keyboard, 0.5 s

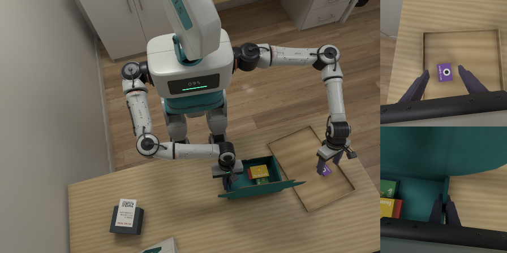R 88 1138 228, 5 94 -33, -99 0 -14, 9. L 551 1127 308, 16 94 -30, -88 0 -48, 83. Base. Camera 1174, -7 90 43, 100 7 0

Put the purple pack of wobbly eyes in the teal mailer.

R> x8 L> f23 x59
